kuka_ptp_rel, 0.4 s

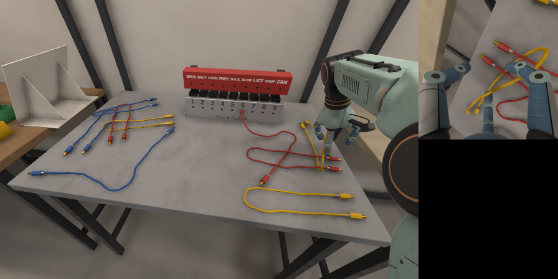R joints 5 22 63 -19 80 -89, 569 -125 933, -1 -33 -94, 4 94 -33, 72, tips 0 -44 147, 39 22 147, -38 22 146. Torso joints 66. Base. Camera 92 222 1318, 75 11 -66, 14 -99 0

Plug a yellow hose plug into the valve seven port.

PTP_REL {A1 7.53, A2 0.31, A3 0.93, A4 4.47, A5 -3.09, A6 -7.58}
GRIP(72.2)
